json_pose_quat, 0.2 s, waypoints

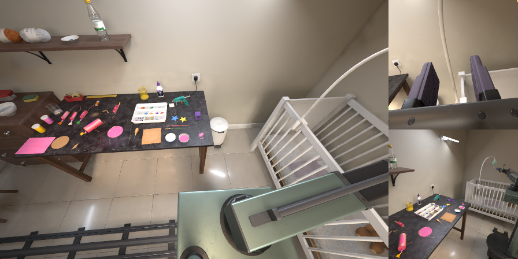R 378 -729 502, 98 3 18, 3 -100 0, 46. Base. Camera 30 166 873, 62 -3 -78, -5 -100 0
{"arm": {"position": [0.378, -0.729, 0.502], "rotation": [0.011, -0.639, -0.009, -0.769], "gripper": 0.046}, "base": [0.000, 0.000, 0.000]}

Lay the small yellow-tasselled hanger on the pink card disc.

{"arm": {"position": [0.379, -0.729, 0.502]}, "base": [-0.001, 0.047, 0.001]}
